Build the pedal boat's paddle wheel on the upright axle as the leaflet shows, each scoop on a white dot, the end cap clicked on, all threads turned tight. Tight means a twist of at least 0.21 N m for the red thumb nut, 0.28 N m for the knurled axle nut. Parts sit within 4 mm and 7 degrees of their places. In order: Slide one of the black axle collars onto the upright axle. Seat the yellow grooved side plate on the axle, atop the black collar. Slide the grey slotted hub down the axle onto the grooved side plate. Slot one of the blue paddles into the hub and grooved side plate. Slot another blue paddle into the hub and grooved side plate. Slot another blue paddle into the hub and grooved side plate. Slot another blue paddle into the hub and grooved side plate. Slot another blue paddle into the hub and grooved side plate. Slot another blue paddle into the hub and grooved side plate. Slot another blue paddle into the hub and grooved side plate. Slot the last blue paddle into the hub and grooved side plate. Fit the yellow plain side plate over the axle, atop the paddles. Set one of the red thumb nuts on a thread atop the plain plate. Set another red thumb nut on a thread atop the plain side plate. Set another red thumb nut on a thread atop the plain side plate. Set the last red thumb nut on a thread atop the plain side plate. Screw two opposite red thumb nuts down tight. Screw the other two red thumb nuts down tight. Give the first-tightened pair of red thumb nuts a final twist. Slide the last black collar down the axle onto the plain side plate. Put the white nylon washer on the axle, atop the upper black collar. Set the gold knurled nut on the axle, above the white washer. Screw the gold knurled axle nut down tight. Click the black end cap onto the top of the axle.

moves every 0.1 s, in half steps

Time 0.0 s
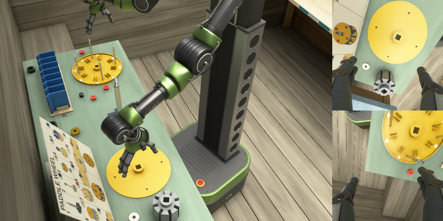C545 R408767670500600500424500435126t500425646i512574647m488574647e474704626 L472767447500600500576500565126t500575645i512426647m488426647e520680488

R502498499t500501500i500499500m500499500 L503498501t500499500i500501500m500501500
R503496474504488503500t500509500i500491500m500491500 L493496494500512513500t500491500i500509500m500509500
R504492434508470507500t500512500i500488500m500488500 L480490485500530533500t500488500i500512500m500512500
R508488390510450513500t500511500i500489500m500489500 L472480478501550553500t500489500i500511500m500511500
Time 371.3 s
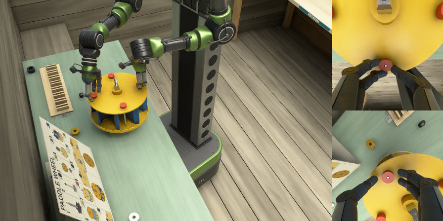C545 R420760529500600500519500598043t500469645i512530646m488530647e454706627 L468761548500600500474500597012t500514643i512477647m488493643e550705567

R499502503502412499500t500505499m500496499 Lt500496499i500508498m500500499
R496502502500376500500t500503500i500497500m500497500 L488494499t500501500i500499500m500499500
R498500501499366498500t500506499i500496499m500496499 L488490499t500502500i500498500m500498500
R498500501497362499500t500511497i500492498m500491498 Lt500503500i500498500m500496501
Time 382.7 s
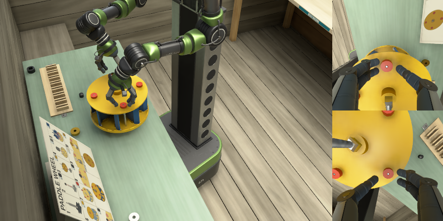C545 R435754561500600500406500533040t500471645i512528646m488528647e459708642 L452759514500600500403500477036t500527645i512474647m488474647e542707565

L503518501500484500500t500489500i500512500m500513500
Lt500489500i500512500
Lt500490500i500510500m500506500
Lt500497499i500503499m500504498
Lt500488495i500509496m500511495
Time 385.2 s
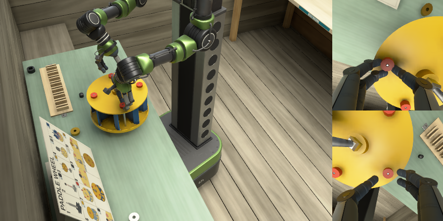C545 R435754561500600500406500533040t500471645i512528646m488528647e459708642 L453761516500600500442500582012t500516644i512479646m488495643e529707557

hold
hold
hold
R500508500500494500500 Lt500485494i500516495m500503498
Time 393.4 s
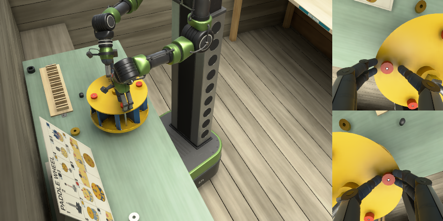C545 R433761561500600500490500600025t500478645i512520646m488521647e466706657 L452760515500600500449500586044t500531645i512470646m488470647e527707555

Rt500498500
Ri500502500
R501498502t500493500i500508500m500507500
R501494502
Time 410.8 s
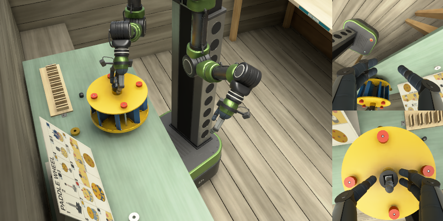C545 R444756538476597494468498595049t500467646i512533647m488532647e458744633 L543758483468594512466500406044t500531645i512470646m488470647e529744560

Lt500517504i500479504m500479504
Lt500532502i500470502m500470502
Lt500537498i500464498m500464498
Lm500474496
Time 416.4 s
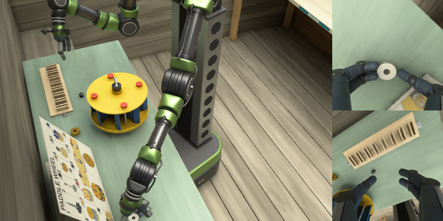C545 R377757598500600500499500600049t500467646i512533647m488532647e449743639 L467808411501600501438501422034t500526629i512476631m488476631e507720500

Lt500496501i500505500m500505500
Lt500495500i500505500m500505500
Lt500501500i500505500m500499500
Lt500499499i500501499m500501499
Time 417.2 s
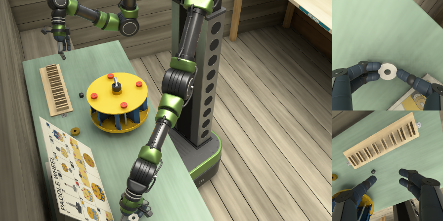C545 R377757598500600500499500600049t500467646i512533647m488532647e449743639 L467808412501600501438502422030t500525629i512478630m488478630e507720500

L503482505
L502474504
L501472502
L501474502
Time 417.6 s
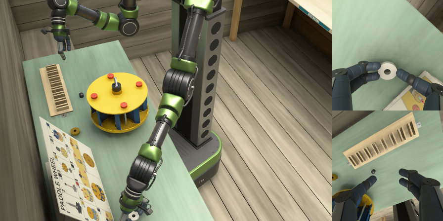C545 R377757598500600500499500600049t500467646i512533647m488532647e449743639 L467804412501600502438502422030t500525629i512478630m488478630e508722502

L501482502
hold
hold
hold
L495478531500508500500
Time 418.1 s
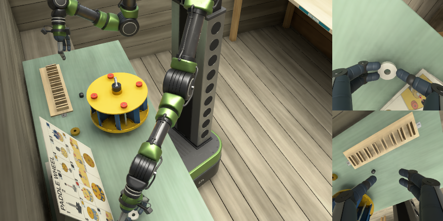C545 R377757598500600500499500600049t500467646i512533647m488532647e449743639 L467803412501600502438502422030t500525629i512478630m488478630e508722502

L488460563500516500500
L483444596500522500500
L480438613500526500500
L480438622500528500500
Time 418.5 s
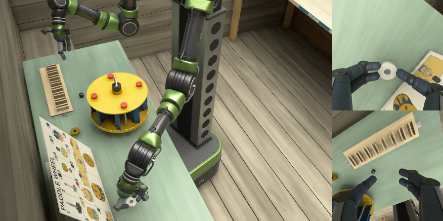C545 R377757598500600500499500600049t500467646i512533647m488532647e449743639 L465795424501600501430502428030t500525629i512478630m488478630e511731515

L479438625500530500500
L480440627500530500500
L479440625502530499500
L480440627502530499500
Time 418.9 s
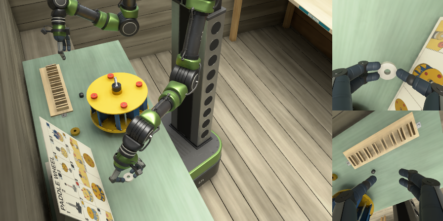C545 R377757598500600500499500600049t500467646i512533647m488532647e448743639 L461787442502600500420501439030t500525629i512478630m488478630e516739530

L479438625503530501500
L478438627503530501500
L479438625502528499500
L479440625502528499500
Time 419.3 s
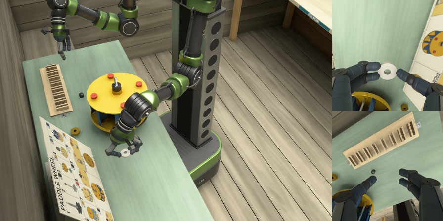C545 R377757598500600500499500600049t500467646i512533647m488532647e448743639 L457775465502600500411501455030t500525629i512478630m488478630e519742542

L479440625502530499500
L479440625503530501500
L479440625503530501500
L479440625502530499500
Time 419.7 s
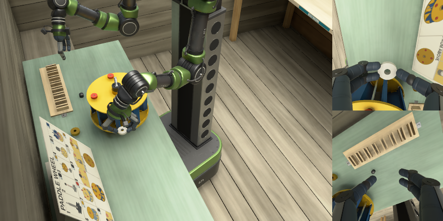C545 R377757598500600500499500600049t500467646i512533647m488532647e448743639 L453766485502600500404502471030t500525629i512478630m488478630e523743549

L479440625502530499500
L477438626502530499500
L479438625503528501500
L479438625503528501500
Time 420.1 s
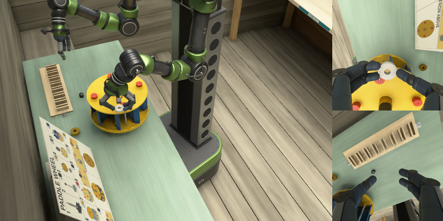C545 R377757598500600500499500600049t500467646i512533647m488532647e448743639 L450756506502600499401502487030t500525629i512478630m488478630e525744553

L479440625502530499500
L479440625502530499500
L479444625502530499500
L482456612503526501500
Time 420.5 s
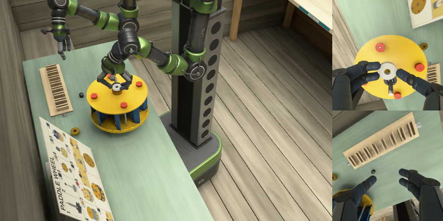C545 R377757598500600500499500600049t500467646i512533647m488532647e448743639 L446746526502600499400503504030t500525629i512478630m488478630e523744555

L484470598503522501500
L490484564503514501500
hold
L501498511
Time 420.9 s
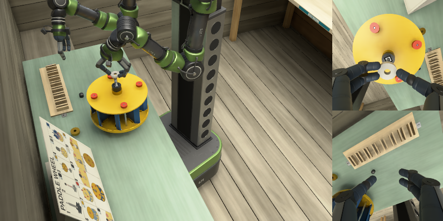C545 R377757598500600500499500600049t500467646i512533647m488532647e448743639 L444742538502600499401502513030t500525629i512478630m488478630e521744555

hold
hold
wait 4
L504500498
hold
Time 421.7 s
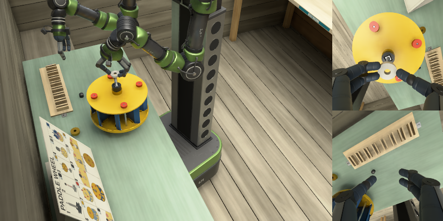C545 R377757598500600500499500600049t500467646i512533647m488532647e448743639 L444742539502600500401502514030t500525629i512478630m488478630e522744555

hold
hold
hold
L499502498501502502500
L498506496504502505500
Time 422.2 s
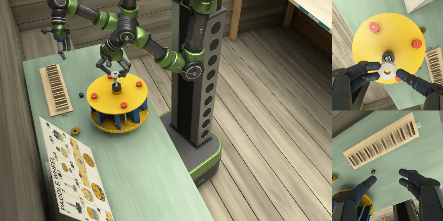C545 R377757598500600500499500600049t500467646i512533647m488532647e448743639 L443743538502600500401502514030t500525629i512478630m488478630e522744555

L500516496
L501526497
L504532498
L502532499
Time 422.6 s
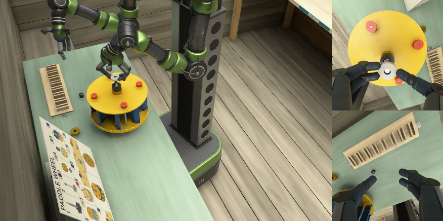C545 R377757598500600500499500600049t500467646i512533647m488532647e448743639 L443747538500600502401500515030t500525629i512478630m488478630e525744556

L503524501
hold
hold
hold
hold
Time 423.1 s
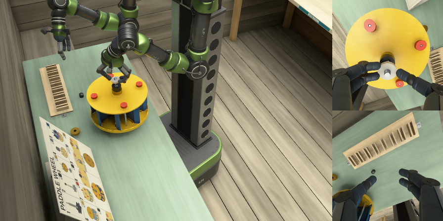C545 R377757598500600500499500600049t500467646i512533647m488532647e448743639 L443749538500600502401500515030t500525629i512478630m488478630e527744557

L503512501
L503524501
L503532501
L502530499
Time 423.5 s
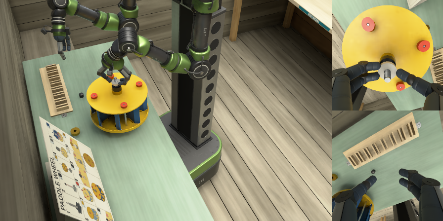C545 R377757598500600500499500600049t500467646i512533647m488532647e448743639 L443752538500600502401500515030t500525629i512478630m488478630e529744557

L502524499
L502518499
hold
L503504501
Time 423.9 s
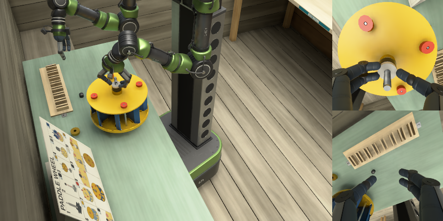C545 R377757598500600500499500600049t500467646i512533647m488532647e448743639 L443756538500600502401500515030t500525629i512478630m488478630e531744558

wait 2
Lm500501500
Lt500500501m500500501
Lt500502500i500498500m500498500
Lt500503500i500497500m500497500
Lt500504499i500495500m500496499
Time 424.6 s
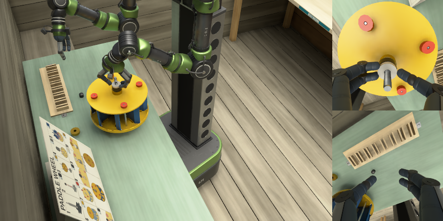C545 R377757598500600500499500600049t500467646i512533647m488532647e448743639 L443756538500600502401500515034t500527629i512476630m488476631e531744558

L501498502t500506500i500493500m500493500
Lt500504500i500494500
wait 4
L502498499
hold
hold
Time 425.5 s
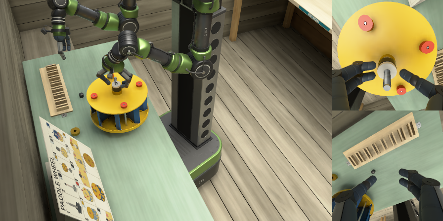C545 R377757598500600500499500600049t500467646i512533647m488532647e448743639 L443756538500600502401500515045t500532629i512470630m488469631e531744558

L503498501
R504502494t500496500i500503500m500504500 L504496500
R508512465500496500500 L510484493500496500500
R516526431500492500500m500503500 L517472481503490501500
R523540399500486500500 L536470454504480500500
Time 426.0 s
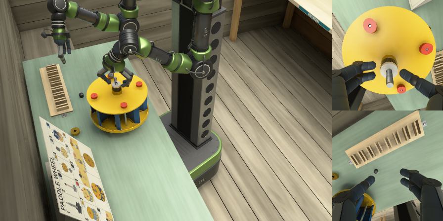C545 R378760592500600500497500600055t500463646i512535647m488536647e448743638 L445753536500600502401499512045t500532629i512470630m488469631e530744558

R529548378500484500500 L556478427509470500500
R532552370500482500500 L580492403511458499500
R532552366498482501500 L598500388511450499500
R532552366498482501500 L610506386512446501500
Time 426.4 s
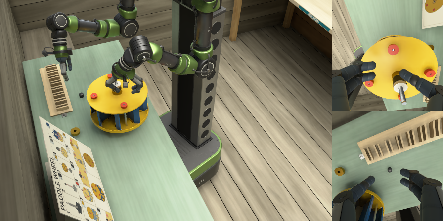C545 R382769570501600501487500599055t500463646i512535647m488536647e447743634 L457752520498600508401499488045t500532629i512470630m488469631e533744560

R532552366498482501500 L617508387512444501500
R530552367498482501500 L625510395512442503500
R530552367498482501500 L632510400512442503500
R530552367498484501500 L639510410511442504500
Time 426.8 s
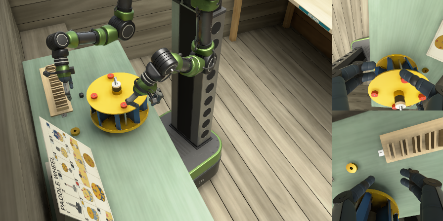C545 R387778548500600501477499597055t500463646i512535647m488536647e443741626 L478753503492598515410499457045t500532629i512470630m488469631e535744565

R530552367498484501500 L646510420511444504500
R530552367497482499500 L652510433509444505500
R529552369497482499500 L656510442510444506500
R527558383496484500500 L659510452508446507500
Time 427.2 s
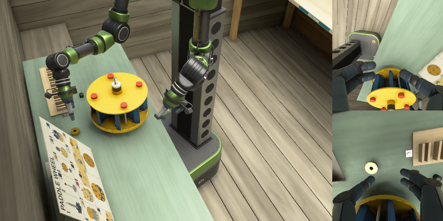C545 R392787526501600501467499594055t500463646i512535647m488536647e437737613 L502755491482597517429499430045t500532629i512470630m488469631e532743569

R524562405496488502500 L660510460508448507500
R516548440498492501500 L664510467508448507500
L662510473508450507500
L655510478505452506500
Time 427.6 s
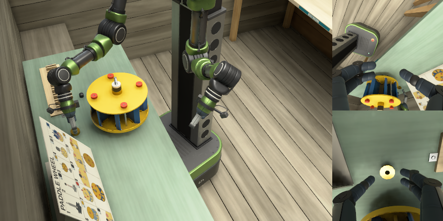C545 R395794516500600501463499593055t500463646i512535647m488536647e435733604 L528757485472595515452499412045t500532629i512470630m488469631e528744566

L639508485504458505500
L596504492502472504500
hold
hold
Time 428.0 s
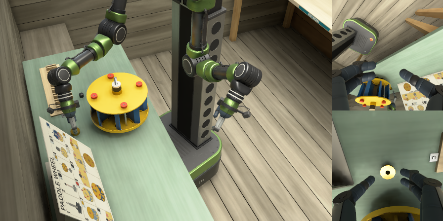C545 R395794516500600500463500593055t500463646i512535647m488536647e435733604 L543757484467594511466499406045t500532629i512470630m488469631e529744561

hold
hold
R501498502
hold
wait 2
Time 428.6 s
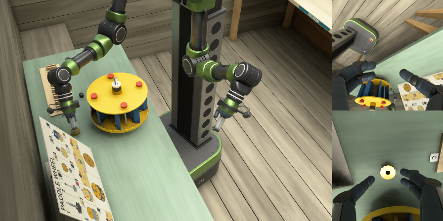C545 R395794516500600500463500593055t500463646i512535647m488536647e435733604 L543757484467594511466500406045t500532629i512470630m488469631e529744561

R501498502
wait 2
R501512502498500501500
R503528501
R504540503
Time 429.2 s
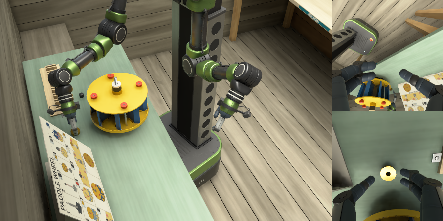C545 R395796515500600500463500593055t500463646i512535647m488536647e435733604 L543757484467594511466500406045t500532629i512470630m488469631e529744561

R501542502t500501500i500499500
R499534503t500505499i500497500m500497500
R499524503t500501500i500499500m500499500
Rt500504500i500497500m500497500
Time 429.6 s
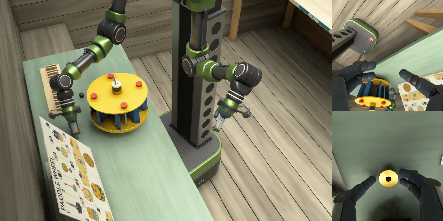C545 R395802515500600500463500593051t500466645i512534647m488534647e434732604 L543757484467594511466500406045t500532629i512470630m488469631e529744561

Rt500499500i500501500m500499500 L500498504
Ri500501500
Rt500504500i500496500m500496500
Rt500512500i500488500m500488500
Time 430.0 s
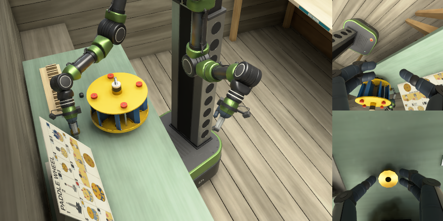C545 R395803516500600500463500593047t500468646i512532647m488532647e434732604 L543757484467594511466500406045t500532629i512470630m488469631e529744561

Rt500512500i500488500m500488500
Rt500502500i500498500m500498500
Rt500507497i500495498m500494498
Rt500516494i500489496m500488496
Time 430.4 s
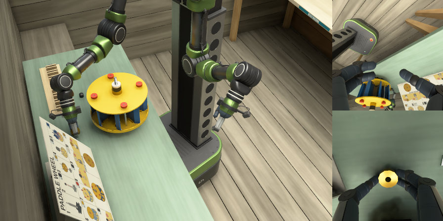C545 R395803516500600500463500593033t500475645i512525646m488526647e434732604 L543757484467594511466500406045t500532629i512470630m488469631e529744561

Rt500515495i500489497
Rm500487497
hold
hold
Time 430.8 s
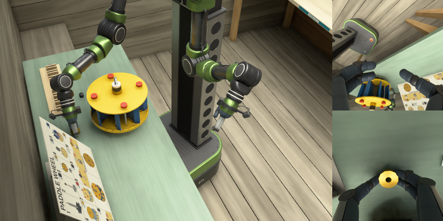C545 R395803516500600500463500593032t500476644i512524646m488526647e434732604 L543757484467594511466500406045t500532629i512470630m488469631e529744561

R504466494500496500500
R507434486500492500500
R511402473500486500500
R514390465501482502500t500514496i500489497m500486496
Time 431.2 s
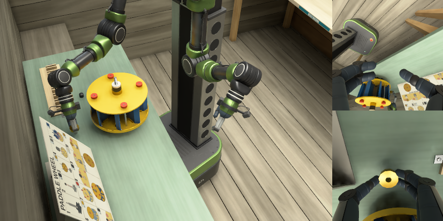C545 R396793513500600500458500591032t500476644i512524646m488525647e434732603 L543757484467594511466500406045t500532629i512470630m488469631e529744561

R517382457501478502500t500516495i500487497m500485496
R520382453501476502500t500518494i500486496m500483495
R520382453502474499500t500519493i500485495m500482494
R522384452502474499500
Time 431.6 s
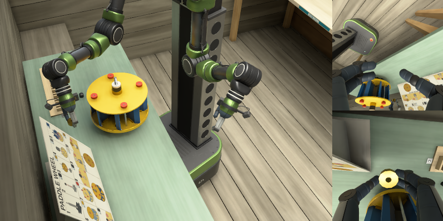C545 R399774505499600500446499584031t500476644i512524646m488525647e433727596 L543757484467594511466500406045t500532629i512470630m488469631e529744561

R519382451502474499500
R519382451500474500500
R519382451500474500500
R520382453500474500500
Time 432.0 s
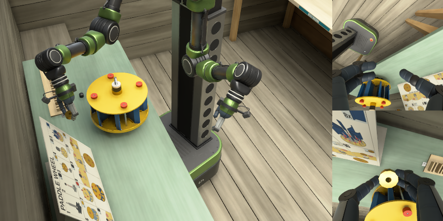C545 R402755496499600500434499575031t500476644i512524646m488525646e430719586 L543757484467594511466500406045t500532629i512470630m488469631e529744561

R520382453501476502500
R520384453503476501500
R519390456503476501500
R517402461502478499500
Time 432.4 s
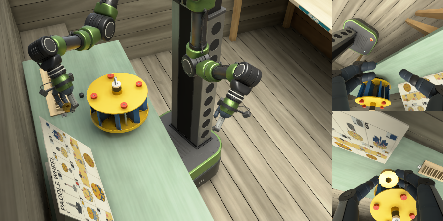C545 R405736488498600501424498565031t500476644i512524646m488525646e428708575 L543757484467594511466500406045t500532629i512470630m488469631e529744561

R513432476
hold
R502486499
hold
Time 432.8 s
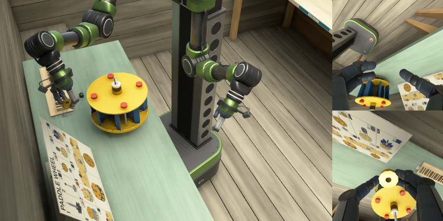C545 R407730485498600502421498562031t500476644i512524646m488525646e427702570 L543757484467594511466500406045t500532629i512470630m488469631e529744561

hold
R499498503498500501500
hold
hold
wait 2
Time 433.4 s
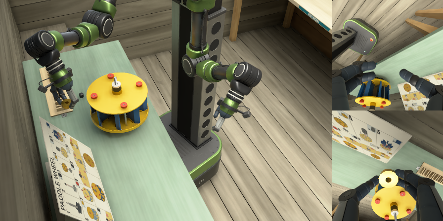C545 R407730485498600501421498562031t500476644i512524646m488525646e427702570 L543757484467594511466500406045t500532629i512470630m488469631e529744561

hold
R501498506
hold
hold
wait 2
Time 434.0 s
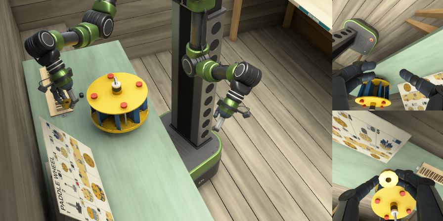C545 R407730486498600501421498562031t500476644i512524646m488525646e427702571 L543757484467594511466500406045t500532629i512470630m488469631e529744561

B493498500
B482496500
B469493500
B458490500
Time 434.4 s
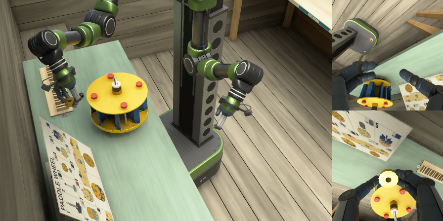C545 R410731490498600501421498562031t500476644i512524646m488525646e431702576 L546758488468594512466500406045t500532629i512470630m488469631e533744567

B448487500
B441485500
B437484500
B437484500
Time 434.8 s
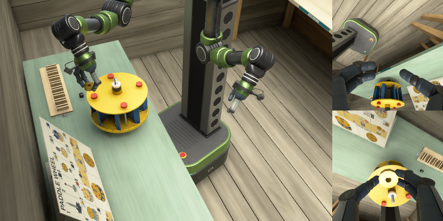C545 R425730511498600501421498562031t500476644i512524646m488525646e446702596 L562757510467594511466500406045t500532629i512470630m488469631e547744587

B439485500
B443487501
B449488501
L500500500 B459490500
